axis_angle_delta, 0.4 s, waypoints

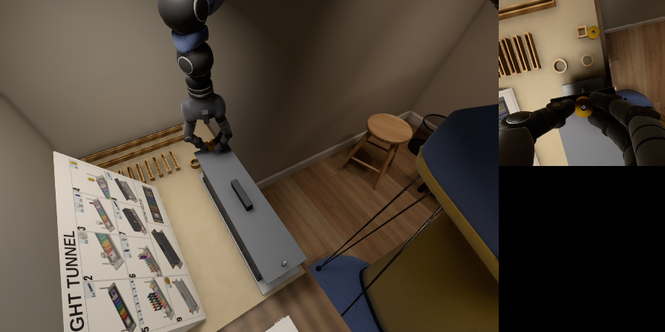R 600 -405 157, 1 0 -100, -99 -12 -1, 18, tips 0 -21 176, 15 20 178, -15 19 177. Base. Camera 549 94 663, -9 -62 -78, -99 13 1

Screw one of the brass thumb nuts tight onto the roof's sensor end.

position: -0.1 -0.1 -0.1; rotation: 0.01 -0.01 -1.00 45.4; gripper: 0.3; thumb: 0.0 2.0 -0.8; index: 0.0 -1.6 -0.6; middle: 0.0 -1.4 -0.5
base: 0.0 0.0 0.0
